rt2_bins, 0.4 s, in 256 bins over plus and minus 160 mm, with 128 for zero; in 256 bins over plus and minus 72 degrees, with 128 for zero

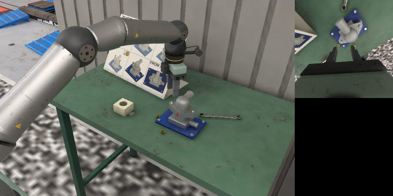R 700 -139 153, 0 0 -100, -58 -81 0, 44. Base. Camera -43 -569 704, 66 49 -57, 59 -81 0

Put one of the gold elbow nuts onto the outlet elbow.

0 122 151 99 128 128 74 199 128 128 128
